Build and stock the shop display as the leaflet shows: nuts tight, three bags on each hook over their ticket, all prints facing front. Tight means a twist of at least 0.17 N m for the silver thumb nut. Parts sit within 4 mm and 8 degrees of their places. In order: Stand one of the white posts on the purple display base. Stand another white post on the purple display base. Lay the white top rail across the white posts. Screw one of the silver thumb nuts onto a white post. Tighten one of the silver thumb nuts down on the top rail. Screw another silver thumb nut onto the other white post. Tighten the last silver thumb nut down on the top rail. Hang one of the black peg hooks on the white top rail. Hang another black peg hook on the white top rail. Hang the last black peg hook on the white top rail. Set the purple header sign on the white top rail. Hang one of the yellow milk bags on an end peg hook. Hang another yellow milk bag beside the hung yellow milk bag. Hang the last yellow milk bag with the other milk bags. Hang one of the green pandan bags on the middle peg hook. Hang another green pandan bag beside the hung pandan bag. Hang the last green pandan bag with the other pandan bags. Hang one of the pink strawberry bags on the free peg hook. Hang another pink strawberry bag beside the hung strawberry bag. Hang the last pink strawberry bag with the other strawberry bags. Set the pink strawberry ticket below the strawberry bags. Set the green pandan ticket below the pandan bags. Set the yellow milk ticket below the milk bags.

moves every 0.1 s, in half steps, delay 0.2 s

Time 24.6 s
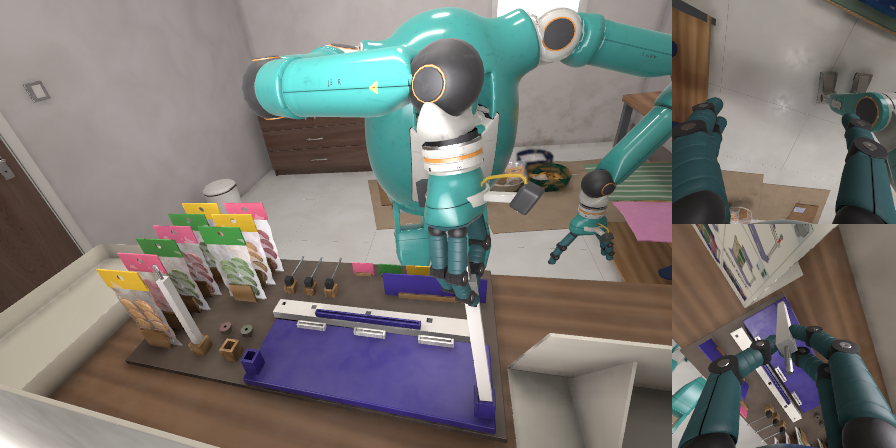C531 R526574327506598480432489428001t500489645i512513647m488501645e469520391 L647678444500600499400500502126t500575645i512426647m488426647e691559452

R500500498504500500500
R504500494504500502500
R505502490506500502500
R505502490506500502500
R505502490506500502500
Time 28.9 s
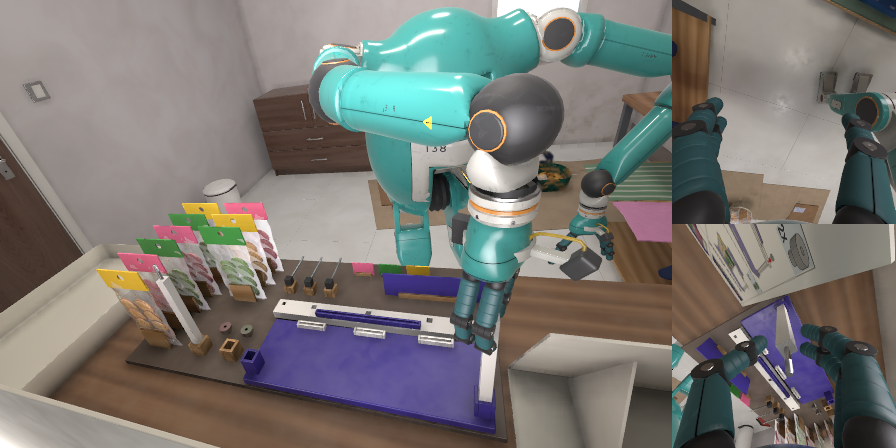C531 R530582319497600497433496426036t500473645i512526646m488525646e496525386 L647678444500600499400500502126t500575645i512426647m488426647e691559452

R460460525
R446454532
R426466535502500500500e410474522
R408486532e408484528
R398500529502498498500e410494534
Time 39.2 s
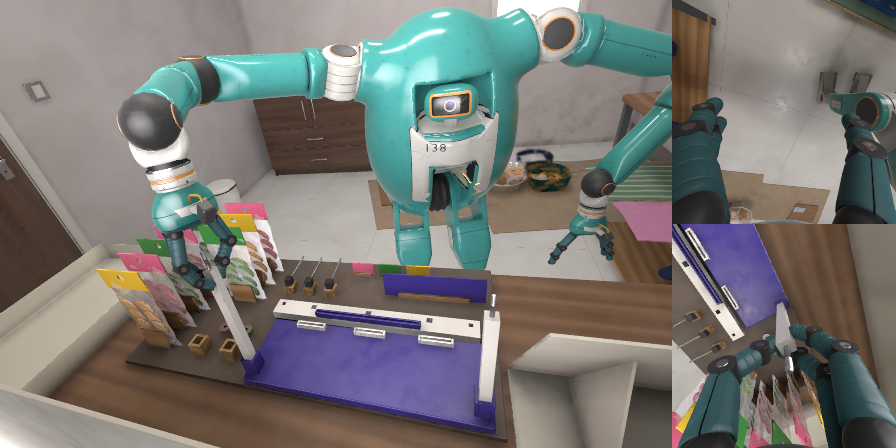C531 R437575351502599486435491424000t500488644i512513647m488498643e425516432 L647678444500600499400500502126t500575645i512426647m488426647e691559452

R505504492
R505506492504500502500
R502508494504500502500
R502510496
R502510496502500502500
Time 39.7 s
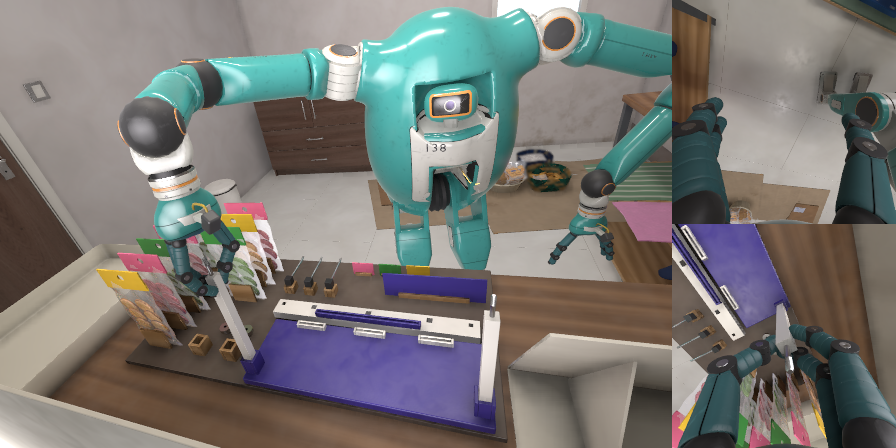C531 R438577349500600491435493424000t500488644i512513647m488498643e427518428 L647678444500600499400500502126t500575645i512426647m488426647e691559452

R502512498
R502510498502500500500t500518491i500474486m500497499
R502510498
R502512498502500500500t500516493i500476487m500499500
R502512498t500511495i500479489m500503501
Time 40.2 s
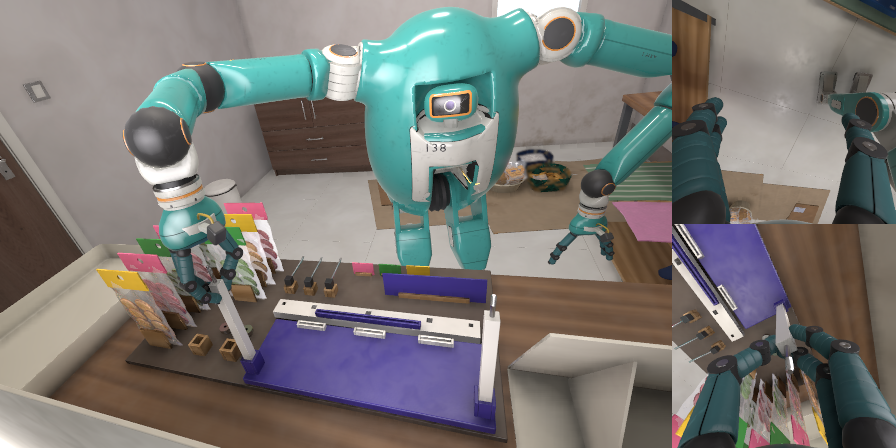C531 R439579348499600492436493424000t500488644i512513647m488498643e428519426 L647678444500600499400500502126t500575645i512426647m488426647e691559452

R500510496502500502500
R500508496
Rt500512495
Rt500513494i500478489m500499500
Rt500515493i500477488m500497499
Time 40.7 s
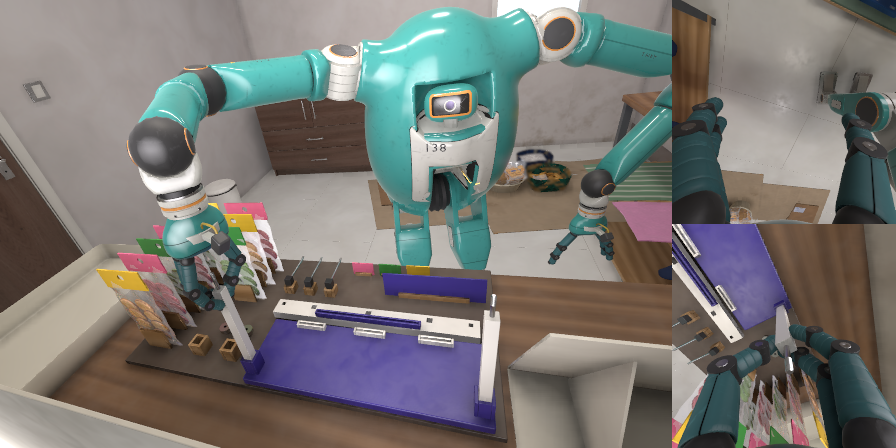C531 R439582347498600494435494424001t500488644i512513647m488500644e429520425 L647678444500600499400500502126t500575645i512426647m488426647e691559452

Rt500517492i500475487m500495498
Rt500514494i500480491
Rt500505498i500493497m500499499
R500500500t500499500i500501500m500502500
Rt500498500i500502500m500503500
Rt500496500i500503500m500504500
Rt500495500i500503500m500505501
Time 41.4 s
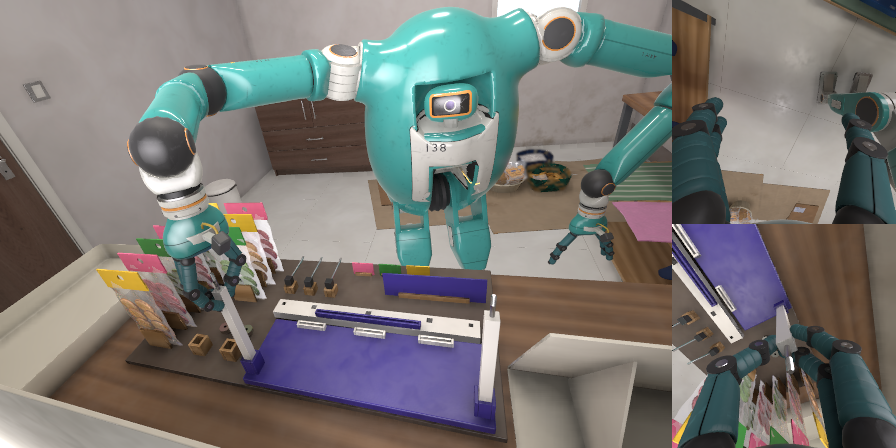C531 R439582347498600494436494424004t500487644i512515647m488501644e429520425 L647678444500600499400500502126t500575645i512426647m488426647e691559452

Rt500486500i500512499m500521502
Rt500488501i500510500m500521502
Rt500492501m500518502
Ri500503500m500510501
R500496500
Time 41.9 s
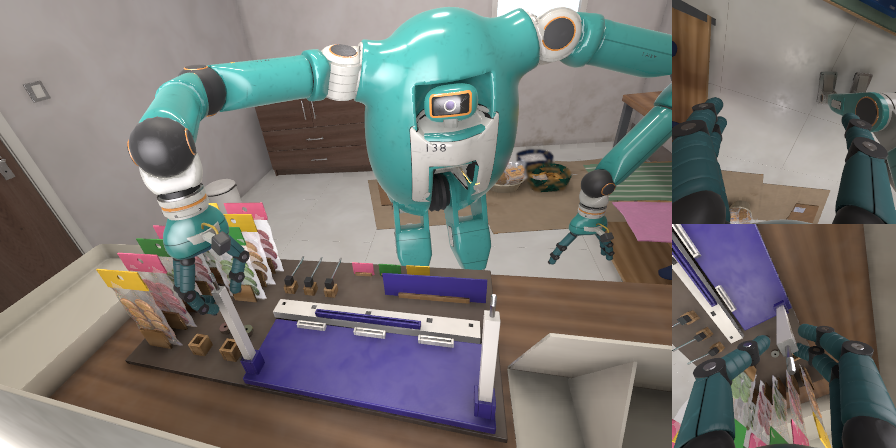C531 R439582347498600494436494424032t500474645i512525647m488521646e429520425 L647678444500600499400500502126t500575645i512426647m488426647e691559452

R500482500
R498464500
R498442500
R500428500t500504500i500496500m500496500
R508434503502498500500t500505500i500495500m500495500
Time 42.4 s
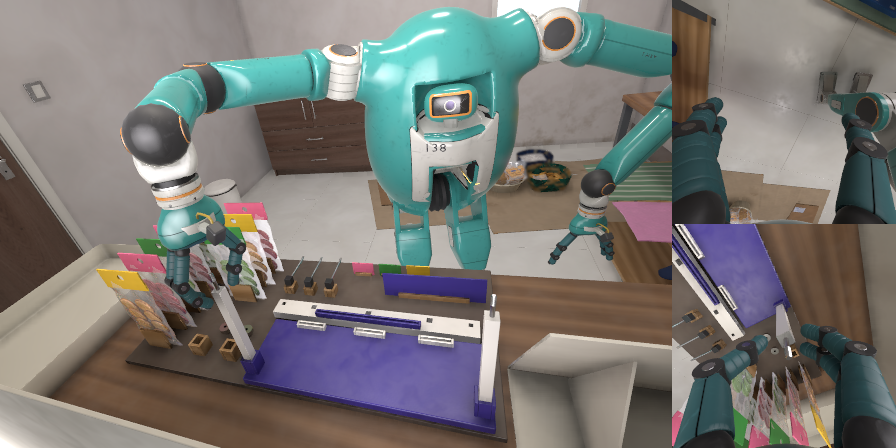C531 R439577348498600494435494424035t500473645i512526647m488526646e429519425 L647678444500600499400500502126t500575645i512426647m488426647e691559452

R522454507502492500500t500505500i500495500e504478500
R545486517502484498500t500502500i500498500m500499500e500484506
R566510528504478498500t500506498i500496499m500496499
R582526537506474498500t500502500i500497500m500498500
R590532540506472498500t500506499i500495499m500496499
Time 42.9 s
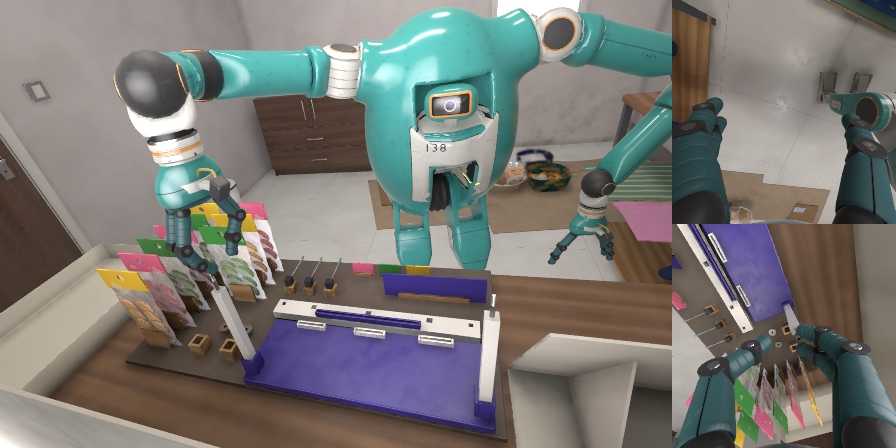C531 R448566351499600495444495417025t500479645i512521646m488521646e429513426 L647678444500600499400500502126t500575645i512426647m488426647e691559452

R592538538504472498500t500499501i500499500m500499500
R588546536504474498500
R582560530504480498500m500501501
R575572523504486498500
R563584516504490498500e514530471
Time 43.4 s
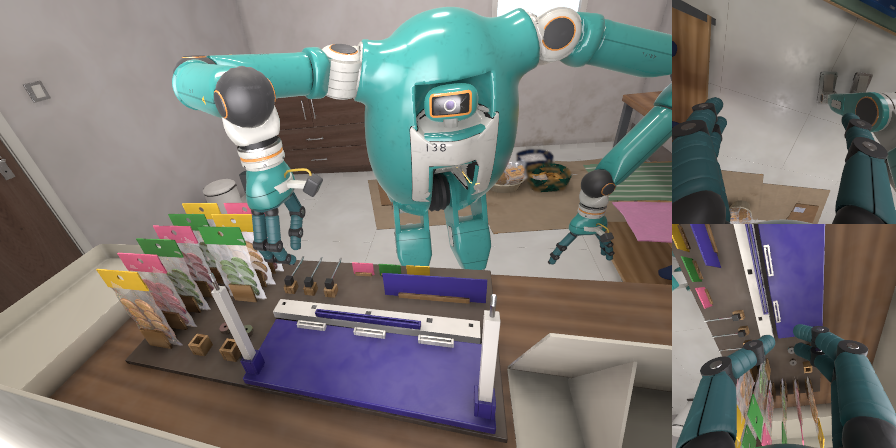C531 R471577362499600499465499406021t500481645i512518646m488519646e430517424 L647678444500600499400500502126t500575645i512426647m488426647e691559452

R555590512e516532469
R552592507
R546590505
R540580505
R532566504
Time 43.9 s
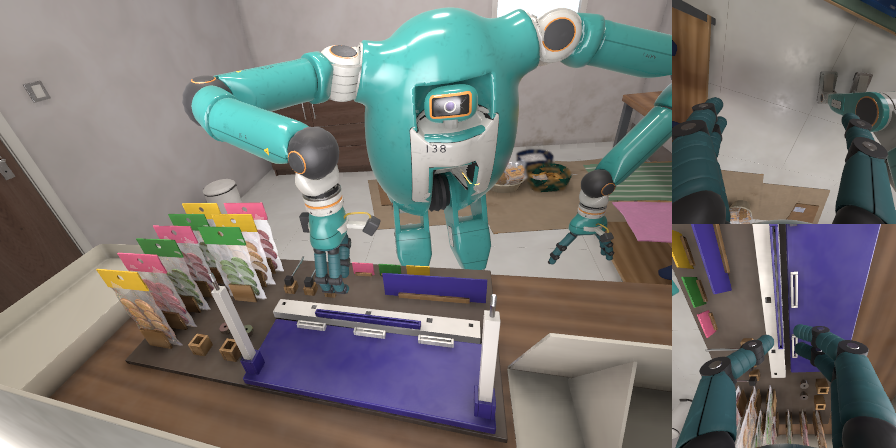C531 R486601365500600501469501405021t500480645i512518646m488519647e435527415 L647678444500600499400500502126t500575645i512426647m488426647e691559452

R524546504
R516530501
R506514500
hold
R500500500
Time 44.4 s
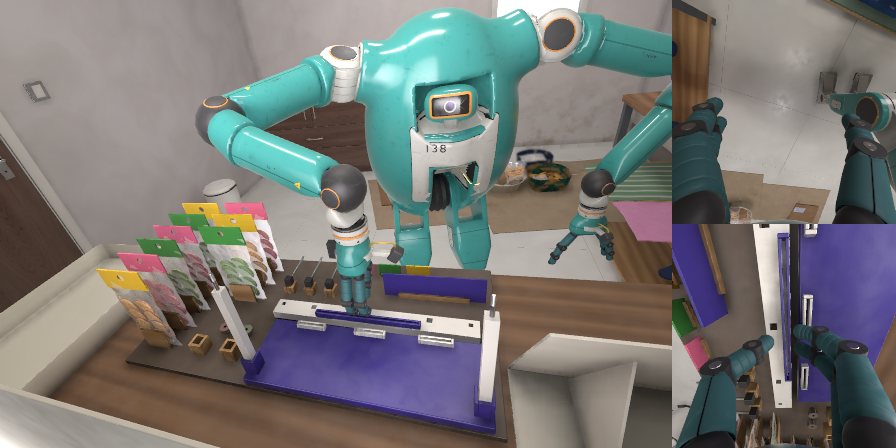C531 R492613365500600501469501405021t500480645i512518646m488519647e438534412 L647678444500600499400500502126t500575645i512426647m488426647e691559452

hold
R500502500
R498510500
R498520498500498502500
R498528498
R500530498498500500500
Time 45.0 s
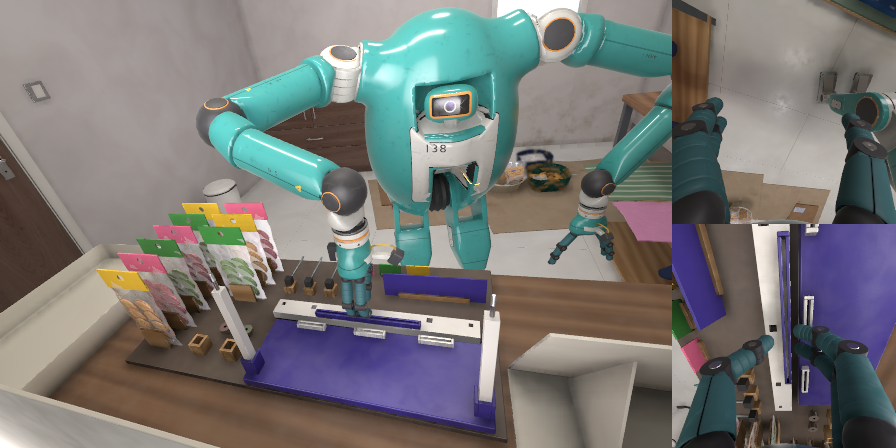C531 R492615365500600501470500405021t500480645i512518646m488519647e438535412 L647678444500600499400500502126t500575645i512426647m488426647e691560452

R500526500498500500500
R498518500
R498514500
R500512500
hold
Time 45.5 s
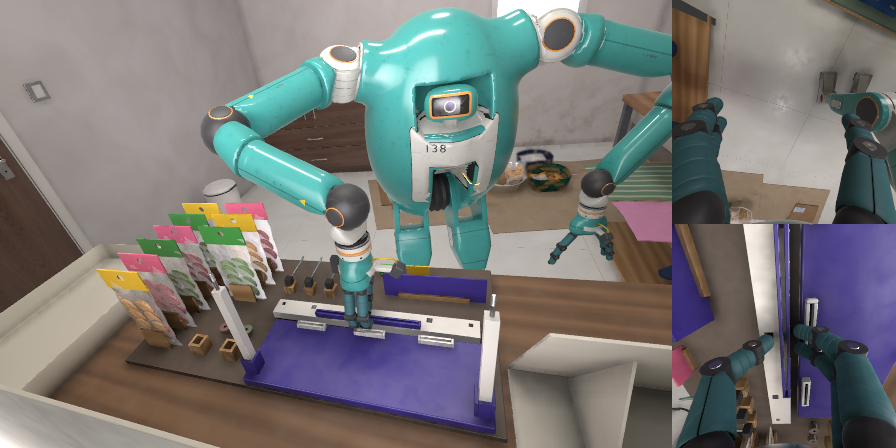C531 R492621365499600500470500405021t500480645i512518646m488519647e439539411 L647678444500600499400500502126t500575645i512426647m488426647e691560452

Ri500501501
Ri500502501
Rt500505500i500497501m500496500
Ri500497501
Rt500505500i500496500
Rt500505500i500495500m500496500
R500502500t500505500i500495500m500496500
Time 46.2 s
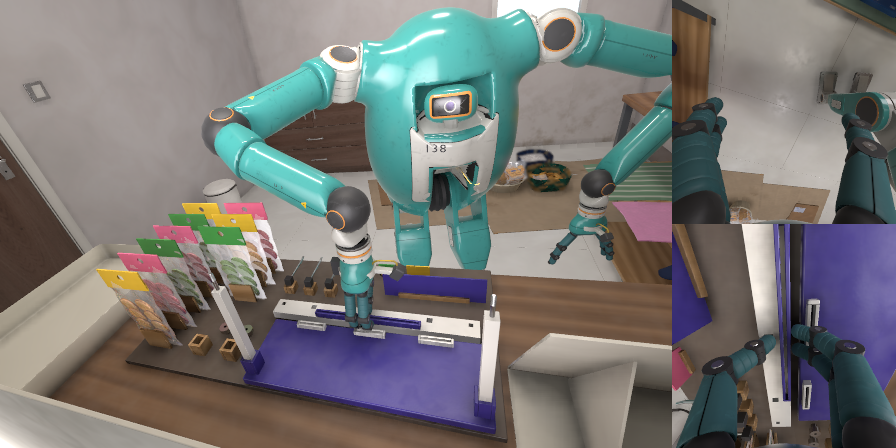C531 R492622365499600500470499405014t500484645i512515647m488515646e439539411 L647678444500600499400500502126t500575645i512426647m488426647e691560452

Rt500505500i500500499m500501500
Rt500504499i500496499m500497499
Rt500513494i500488495m500489496
Rt500521488i500480492m500481492
Rt500524486i500479490m500480490
Ri500479490m500480490
Rm500480491
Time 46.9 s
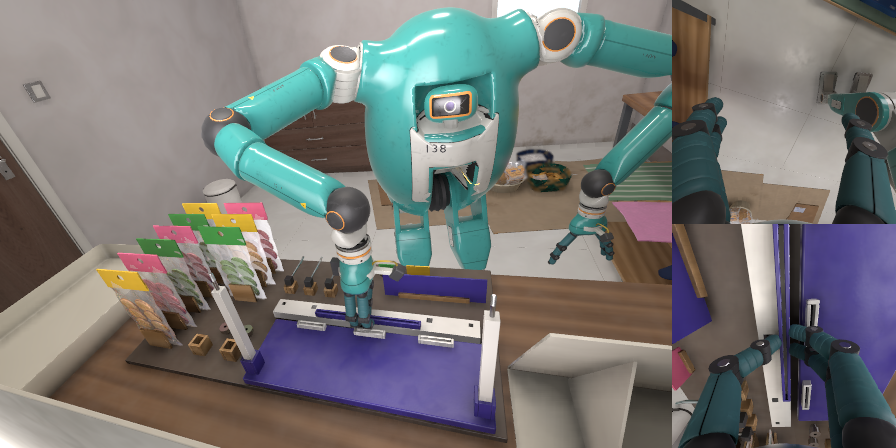C531 R492622365499600500470499405006t500489645i512512646m488512646e439539411 L647678444500600499400500502126t500575645i512426647m488426647e691560452

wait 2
R500492500
R500480500
R500456498e496472502
R500438498e496462504
R501420492e496458502
R499412484e498458500
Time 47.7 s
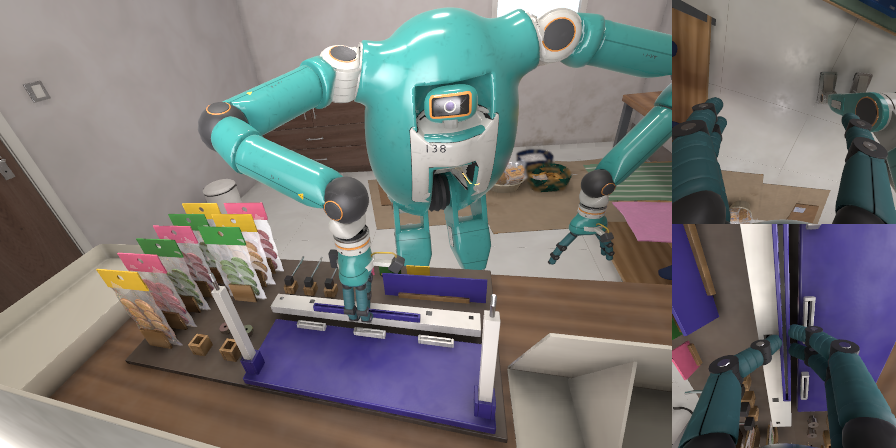C531 R492614365499600499470499405006t500489645i512512646m488512646e438534412 L647678444500600499400500502126t500575645i512426647m488426647e691559452

R496406474e504458496
R494398464
R497398462
R497402462
R497400460
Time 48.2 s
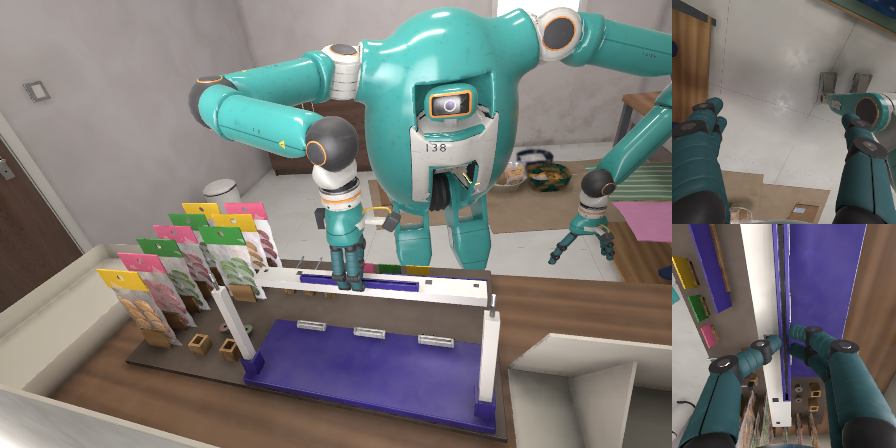C531 R491588358499600500470499405006t500489645i512512646m488512646e439523411 L647678444500600499400500502126t500575645i512426647m488426647e691559452

R495400460
R493404453
R491410447500498502500
R486436437e544472469
R481464427e550482465
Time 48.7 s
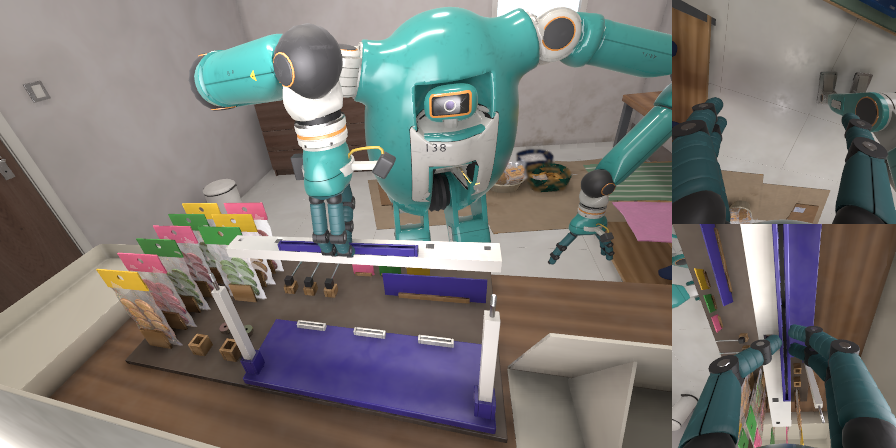C531 R489564347500600500470500405006t500489645i512512646m488512646e444516407 L647678444500600499400500502126t500575645i512426647m488426647e691559452

R477488428
R478502440
R485514459
R492514473
R495508488
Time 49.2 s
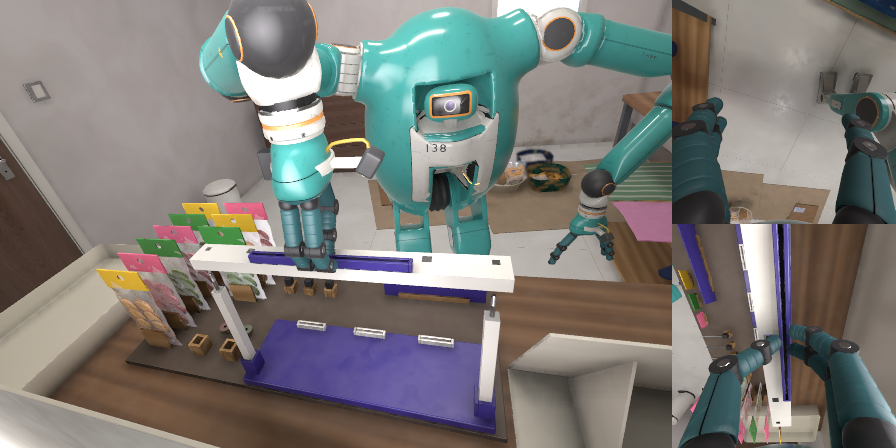C531 R485559329500600500471500404005t500489645i512512646m488512646e458513398 L647678444500600499400500502126t500575645i512426647m488426647e691559452

hold
R500500500
hold
hold
hold
R500502500
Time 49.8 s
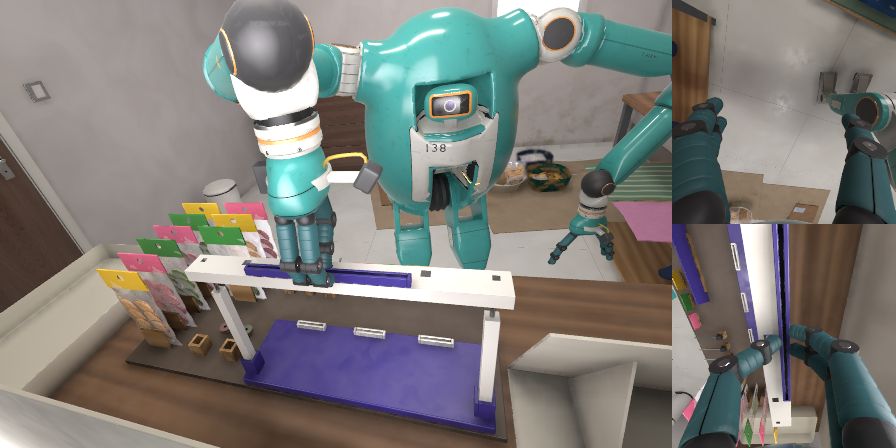C531 R484560328499600500471500404005t500489645i512512646m488512646e460514397 L647678444500600499400500502126t500575645i512426647m488426647e691559452

R498504500
R498506502
R500508502
R500510500
R500510500
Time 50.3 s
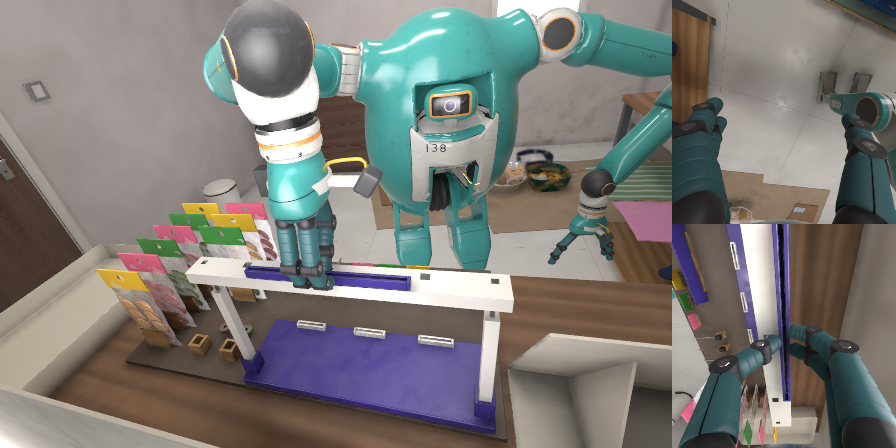C531 R484561328499600500471500404005t500489645i512512646m488512646e459514397 L647678444500600499400500502126t500575645i512426647m488426647e691559452

R500510500
R500510500
R500510500
R502510502
R502510502
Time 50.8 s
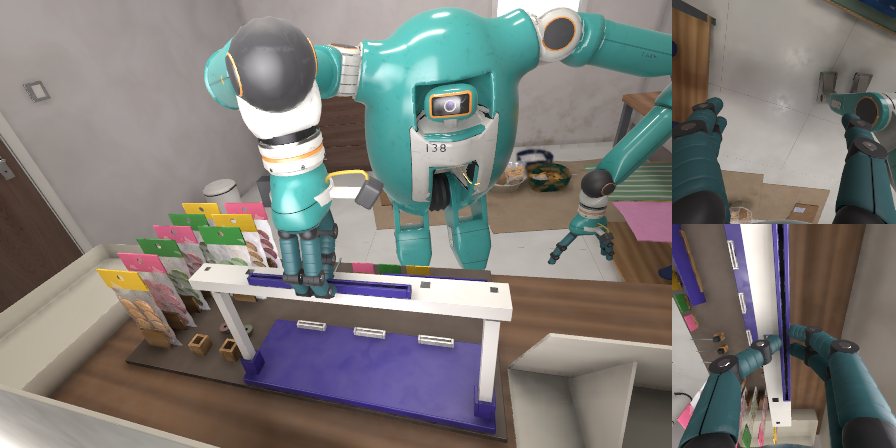C531 R484565328499600500471499404005t500489645i512512646m488512646e458516397 L647678444500600499400500502126t500575645i512426647m488426647e691559452

R500510500
R498508500
R500510500
R500510500
R500510500
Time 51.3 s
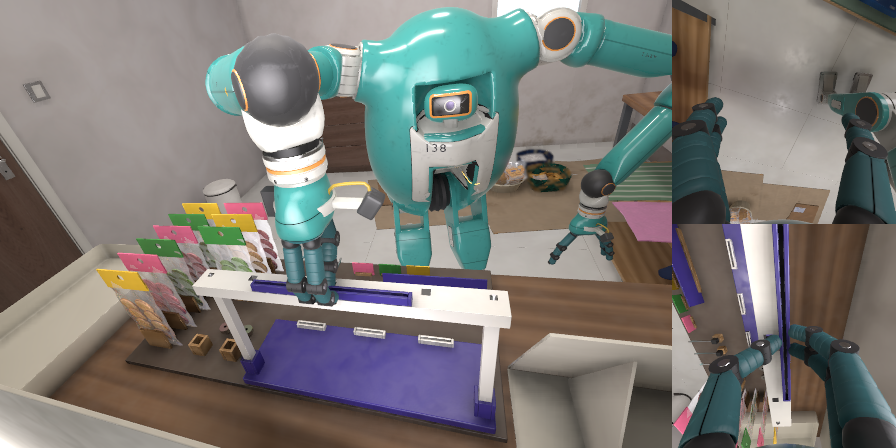C531 R484568328499600500471500404005t500489645i512512646m488512646e458518397 L647678444500600499400500502126t500575645i512426647m488426647e691559452

R500508500
R500508500
R500506500
hold
hold
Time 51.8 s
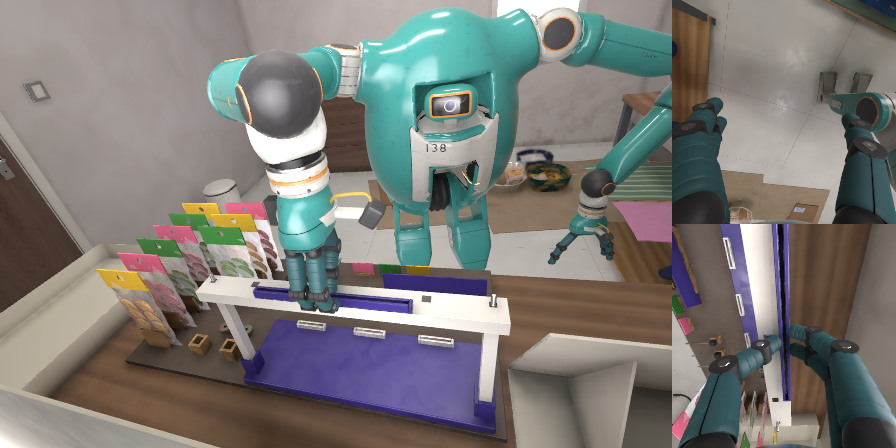C531 R484570328499600500471499404005t500489645i512512646m488512646e458519397 L647678444500600499400500502126t500575645i512426647m488426647e691559452

Rt500512495i500489496m500489496
Rt500499500i500499500m500499500
Rt500498500i500501500m500501500
Rt500497500i500503500m500503500
R500502500t500497500i500503500m500503500
hold
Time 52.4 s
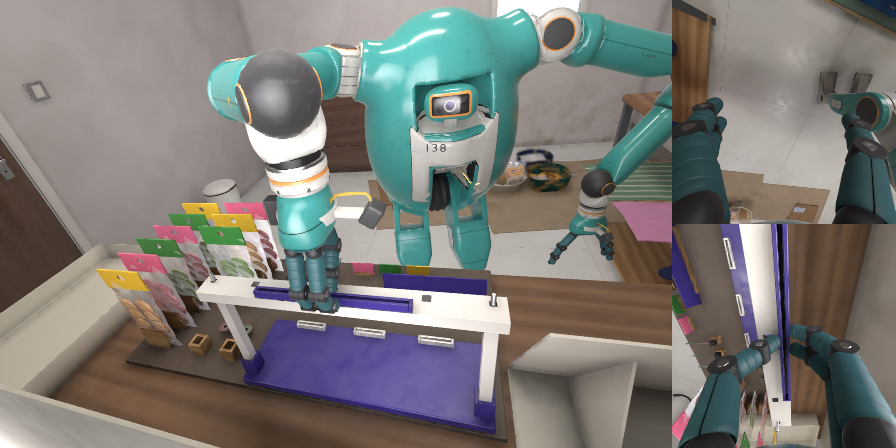C531 R484570328499600500471500404009t500487645i512514647m488513647e458519397 L647678445500600499400500502126t500575645i512426647m488426647e691560452

hold
Rt500498500
R500498500t500498500
R500484502
R500468504t500495501i500504500m500504500
R497466516500496500500t500490501i500510500m500510500
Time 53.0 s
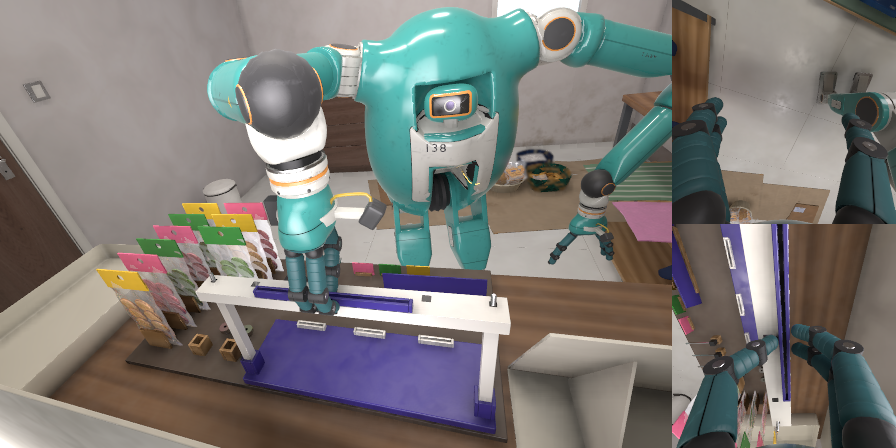C531 R484569328499600500471500404014t500484644i512516647m488516647e458519397 L647678444500600500400500502126t500575645i512426647m488426647e691559452

R496476532500494498500t500490501
R492500556500488498500e447490537
R489522575500484500500
R486536589502482500500
R482540591502480498500t500499500
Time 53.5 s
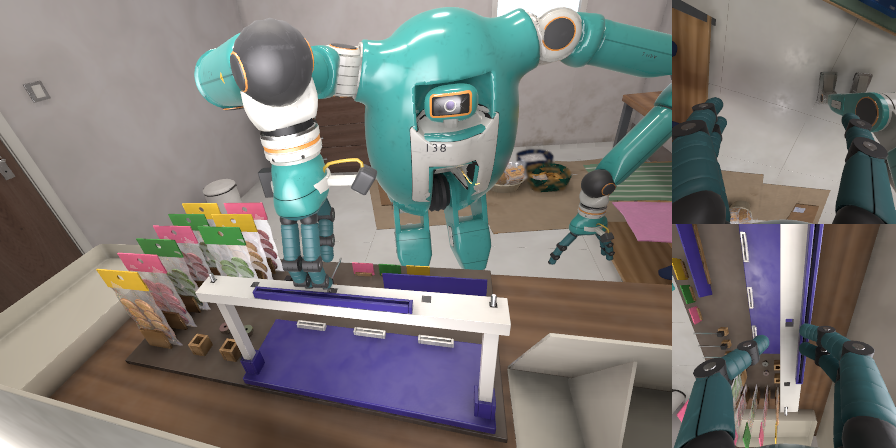C531 R482566339499600499479499402034t500474645i512526647m488525647e447516405 L647678444500600499400500502126t500575645i512426647m488426647e691559452

R472542586502476498500
R463544580502470498500
R450546565502468498500
R439544550502466500500
R432542534502464500500
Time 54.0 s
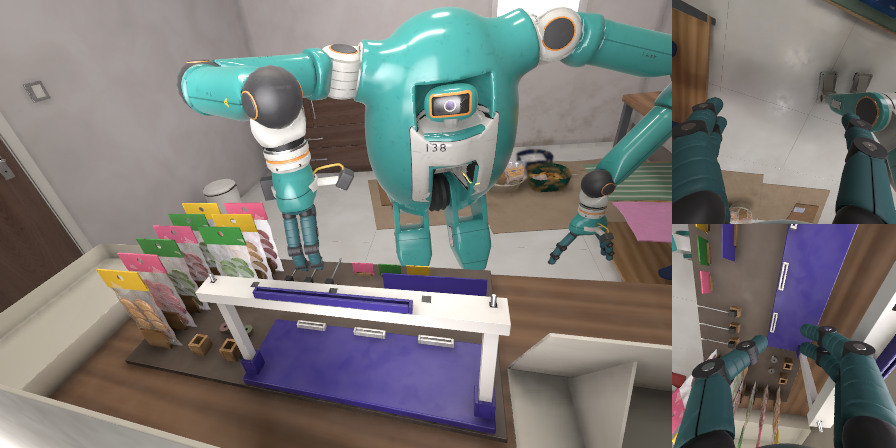C531 R473578361500600500503500400036t500473646i512526647m488526647e431518422 L647678444500600499400500502126t500575645i512426647m488426647e691559452

R426540521500464498500e475496546
R423538515500466498500
R423538513500464500500
R425538511500464500500
R425538511500464500500
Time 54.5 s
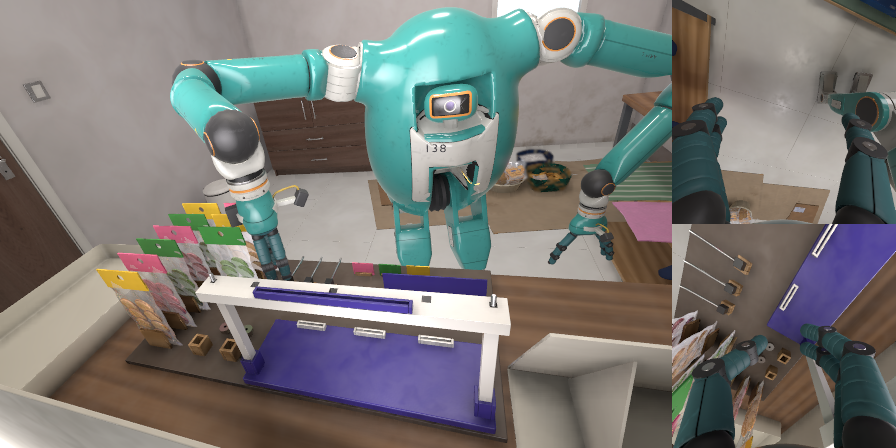C531 R453589367500600500536500407036t500473646i512526647m488526647e424518434 L647678444500600499400500502126t500575645i512426647m488426647e691559452

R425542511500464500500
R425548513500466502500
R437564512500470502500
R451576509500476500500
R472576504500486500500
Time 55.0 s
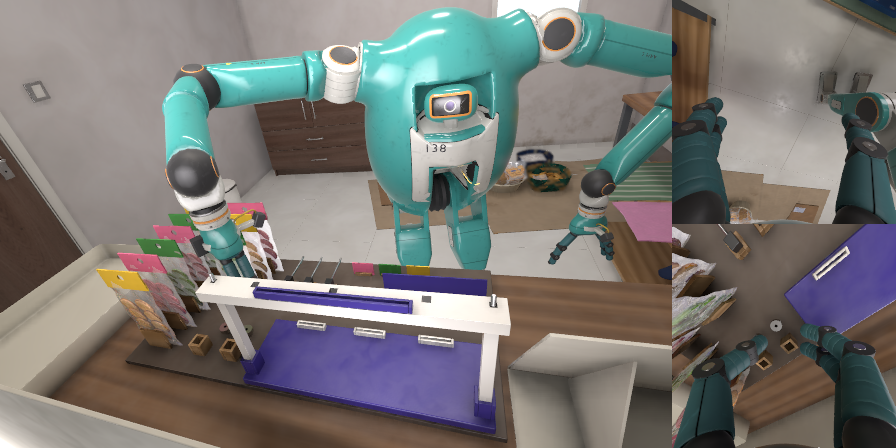C531 R435599369500600500561500421036t500473646i512526647m488526647e421520439 L647678444500600499400500502126t500575645i512426647m488426647e691559452

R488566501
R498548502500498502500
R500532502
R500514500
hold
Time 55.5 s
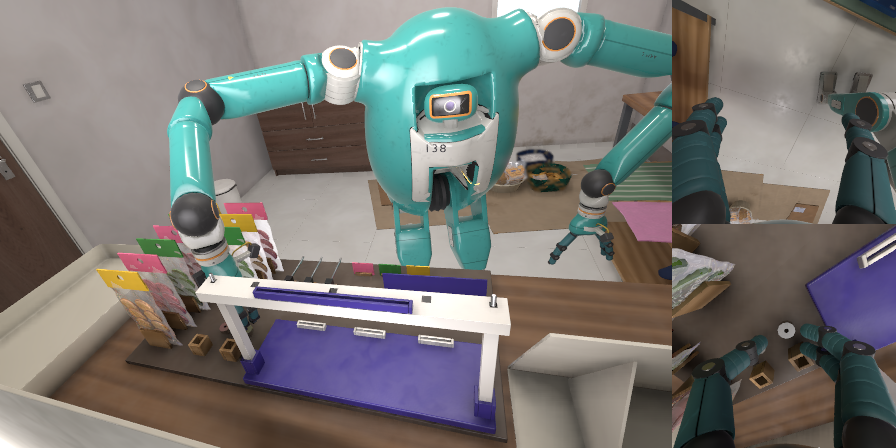C531 R430617370499600500568500427036t500473646i512526647m488526647e421528437 L647678444500600499400500502126t500575645i512426647m488426647e691559452

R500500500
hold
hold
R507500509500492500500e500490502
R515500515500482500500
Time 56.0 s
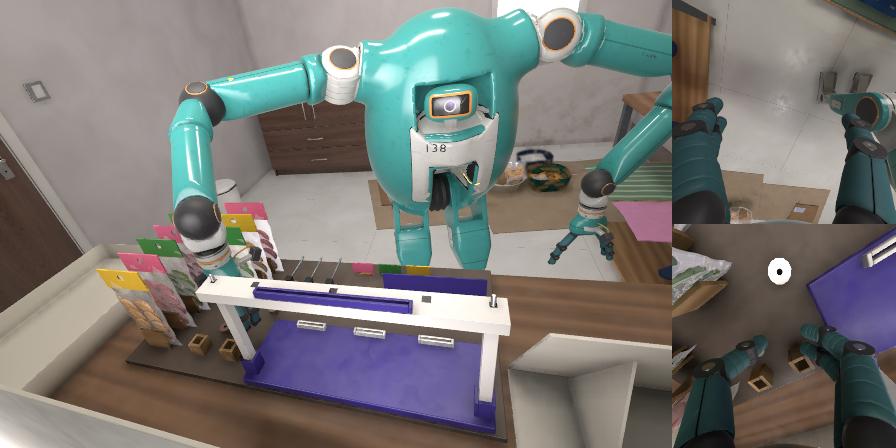C531 R430618370499600500568500427036t500473646i512526647m488526647e422529437 L647678444500600499400500502126t500575645i512426647m488426647e691559452

R523498522500472498500
R526500528500468498500
R526498528500466500500
R528500528500466500500
R528500528500466498500
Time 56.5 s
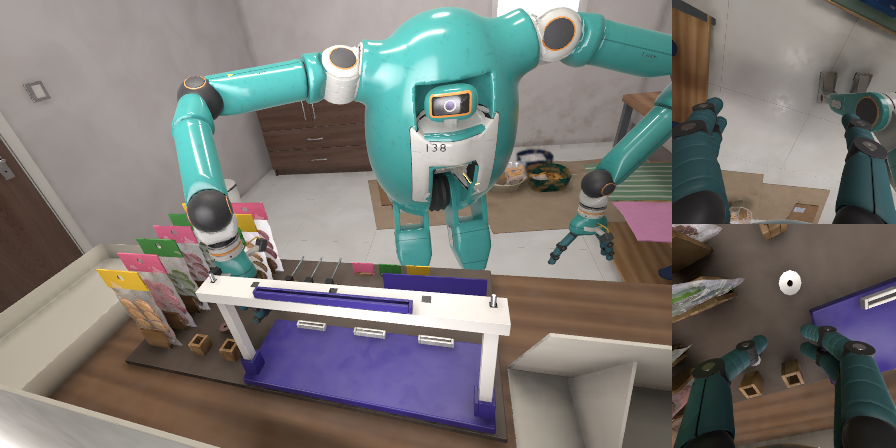C531 R436618376500600500584500446036t500473646i512526647m488526647e420525441 L647678444500600499400500502126t500575645i512426647m488426647e691559452

R526500528500468498500
R521500521500476500500
R513500515500484500500
R508500507500490500500
hold
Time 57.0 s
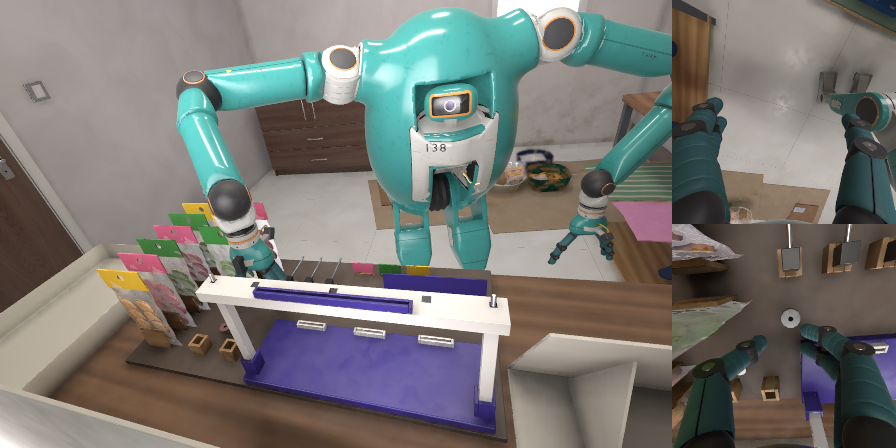C531 R442618382500600499595500469036t500473646i512526647m488526647e419523444 L647678444500600499400500502126t500575645i512426647m488426647e691559452

hold
hold
R502504502500492498500
R506506506500482498500
R507510511500474500500
R509514511500470500500
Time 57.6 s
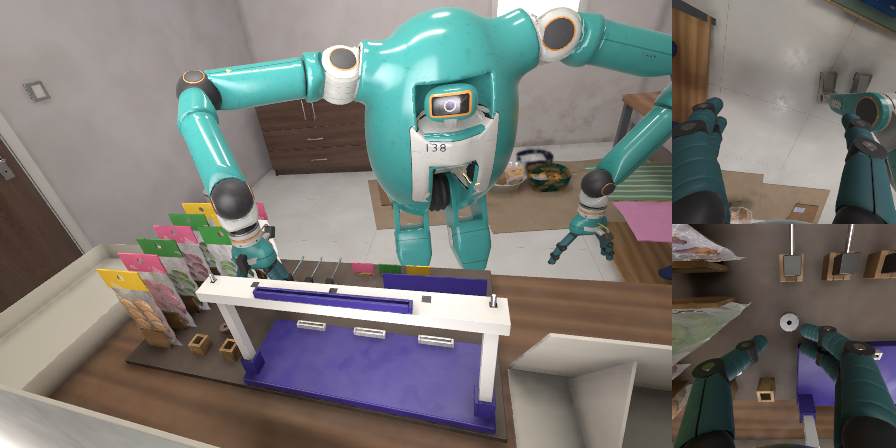C531 R442618383500600499597499475036t500473646i512526647m488526647e419524444 L647678444500600499400500502126t500575645i512426647m488426647e691559452

R507520509500474500500
R506524506500482500500
R504524504
R500522502498498500500
R498512500
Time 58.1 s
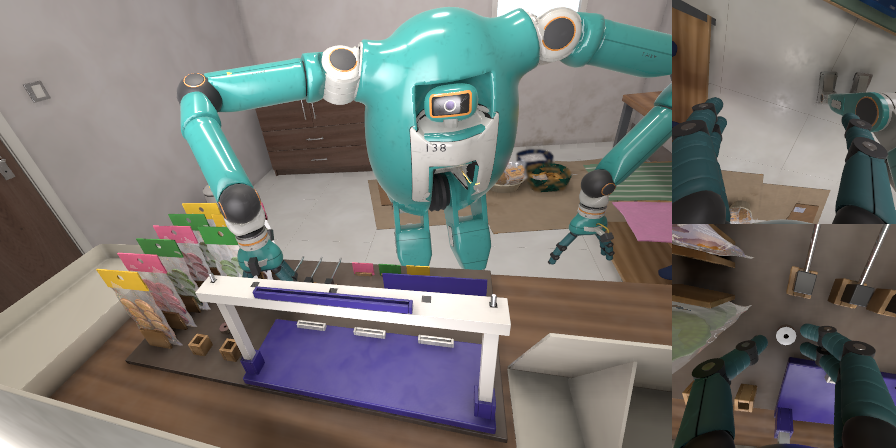C531 R444623385501600499600499496036t500473646i512526647m488526647e419526444 L647678444500600499400500502126t500575645i512426647m488426647e691559452

R500504500500500500500
hold
Rt500505500i500494500m500494500
hold
Rt500505500i500494500
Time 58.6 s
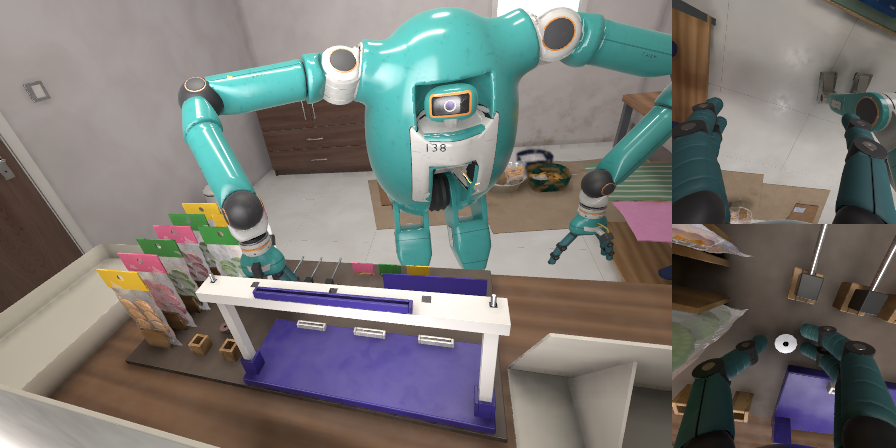C531 R444625385500600499600500496034t500473646i512525647m488525647e419527443 L647678444500600499400500502126t500575645i512426647m488426647e691559452

Rt500505500i500494500m500494500
Rt500505500i500494500m500494500
Rt500505500i500494500m500494500
Rt500505500i500494500m500494500
Rt500500499i500494500m500499500
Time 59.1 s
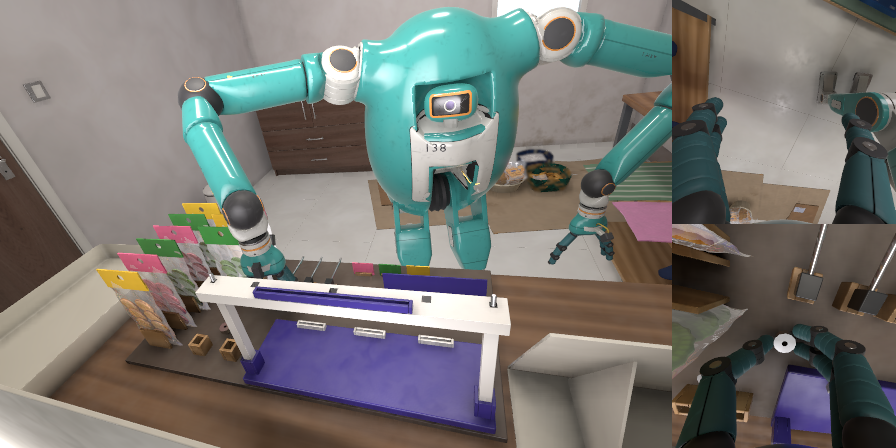C531 R444625385500600499600499496018t500481646i512516647m488517647e419527443 L647678444500600499400500502126t500575645i512426647m488426647e691559452

Rt500502499i500498499m500497499
Rt500505498i500497498m500495498
Rt500510497i500496497m500493497
Rt500509497i500496498
Rt500508498m500494498
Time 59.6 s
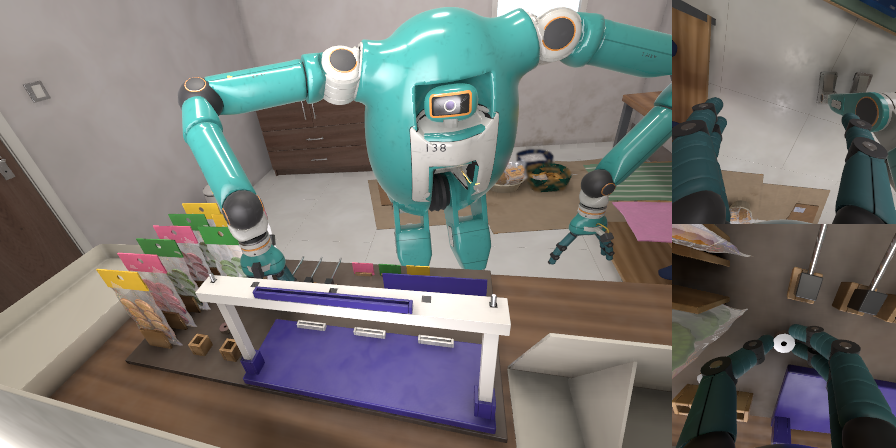C531 R444625385500600499600499496016t500481646i512513647m488516647e419527443 L647678444500600499400500502126t500575645i512426647m488426647e691559452

Rt500507498
hold
hold
R500484498
R502464496
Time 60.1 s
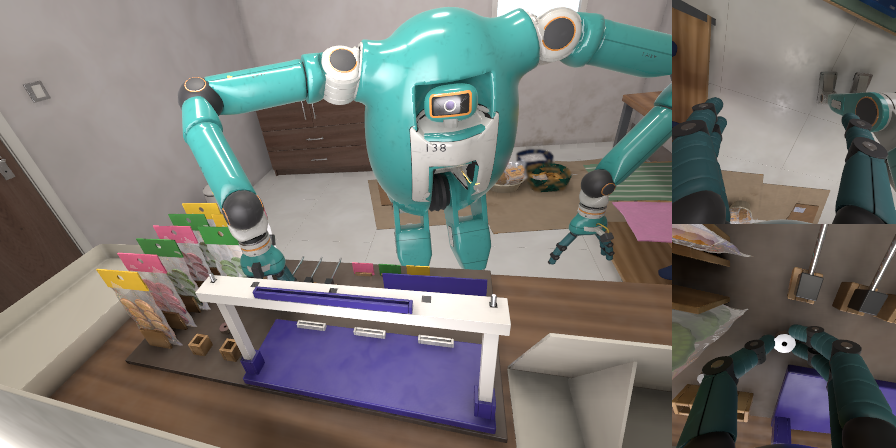C531 R444625385500600499600500496015t500482646i512513646m488516647e419527443 L647678444500600499400500502126t500575645i512426647m488426647e691559452

R511442489500506500500
R523430481500512500500
R544428467500520500500
R559434456502526500500e512492463
R567438450502528500500
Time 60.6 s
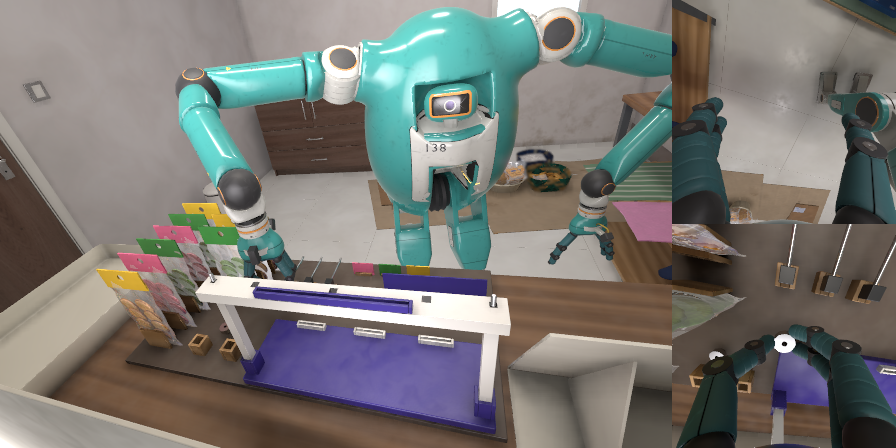C531 R449610381500600498599499487015t500482646i512513646m488516647e420522443 L647678444500600499400500502126t500575645i512426647m488426647e691559452

R566438448500530500500
R566438448500530500500
R567438450502530500500
R568438448502530500500
R568438448500530500500
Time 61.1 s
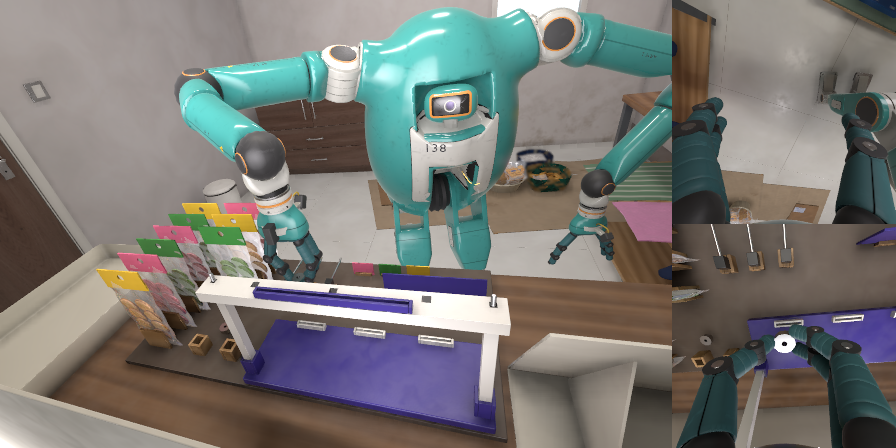C531 R467593368500600499592500461015t500482646i512513646m488516647e426522429 L647678444500600499400500502126t500575645i512426647m488426647e691559452

R568442448500530500500
R570444448500532500500e550486435
R574450445500532500500
R574454443500532502500
R576462443500534502500
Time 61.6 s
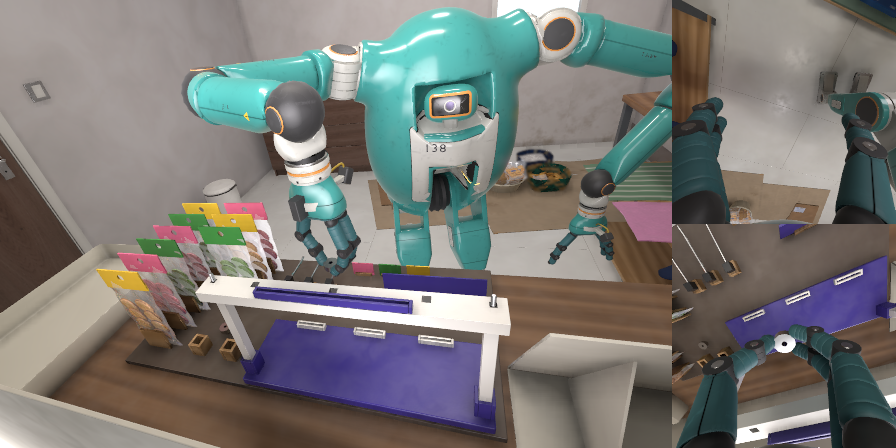C531 R486577354500600500577500436015t500482646i512513646m488516647e439520412 L647678444500600499400500502126t500575645i512426647m488426647e691560452

R578466441498536500500
R578470439498536500500
R578470439498534500500
R580472439500534502500
R578474441500536502500e605482459
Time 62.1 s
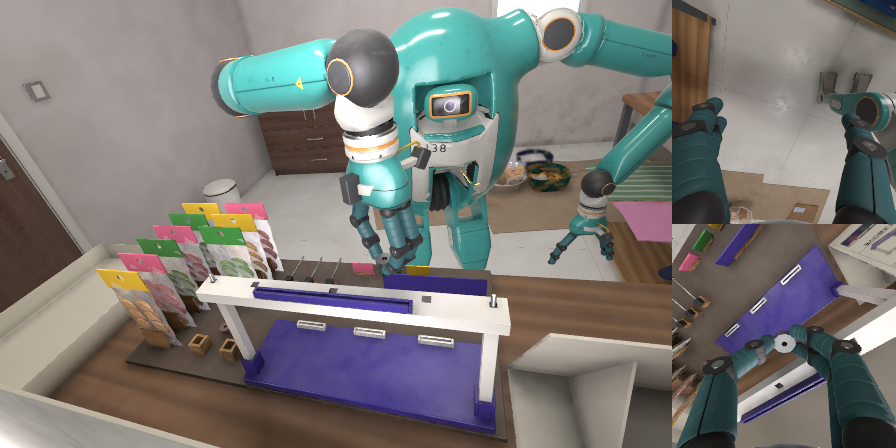C531 R508568338500600500552500415015t500482646i512513646m488516647e461518396 L647678444500600499400500502126t500575645i512426647m488426647e691559452

R574474443498534500500t500508497m500492497e606482469
R564476444498530500500t500509497i500495499e608488477
R546488447498522500500t500510497m500491497e603496483
R523504451498514502500t500510496
R507506460498508502500i500494498
